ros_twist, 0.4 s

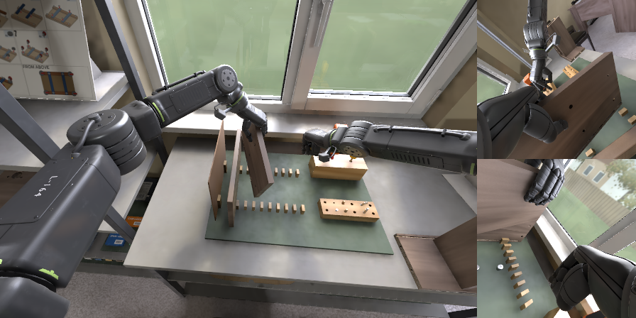R 623 -182 914, 17 10 -98, 85 49 20, 0, tips 18 37 68, 14 40 105, 5 37 63, -9 34 55, -19 32 50. L 613 -11 972, 1 0 -100, 1 100 0, 8, tips 18 -30 103, 16 -52 106, 3 -48 105, -11 -53 103, -25 -52 93. Base. Head 4 47. Camera 135 4 1391, 68 5 -73, 7 -100 0

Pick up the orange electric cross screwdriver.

right_twist: {linear: {x: 0.000, y: 0.000, z: 0.000}, angular: {x: 0.00, y: 0.00, z: 0.00}}
right_gripper: {position: 0.075}
right_thumb: {thumb_x: -0.013, thumb_y: -0.117, thumb_z: 0.092}
right_index: {index_x: 0.006, index_y: 0.118, index_z: -0.003}
right_middle: {middle_x: -0.005, middle_y: 0.121, middle_z: 0.107}
right_ring: {ring_x: -0.005, ring_y: 0.107, ring_z: 0.119}
right_little: {little_x: -0.010, little_y: 0.072, little_z: 0.102}
left_twist: {linear: {x: 0.000, y: 0.000, z: 0.000}, angular: {x: 0.00, y: 0.00, z: 0.00}}
left_gripper: {position: 0.000}
left_thumb: {thumb_x: 0.000, thumb_y: 0.000, thumb_z: 0.000}
left_index: {index_x: 0.000, index_y: 0.000, index_z: 0.000}
left_middle: {middle_x: 0.000, middle_y: 0.000, middle_z: 0.000}
left_ring: {ring_x: 0.000, ring_y: 0.000, ring_z: 0.000}
left_little: {little_x: 0.000, little_y: 0.000, little_z: 0.000}
cmd_vel: {linear: {x: 0.000, y: 0.000}, angular: {z: 0.000}}
head: {pan: 0.00, tilt: 0.00}
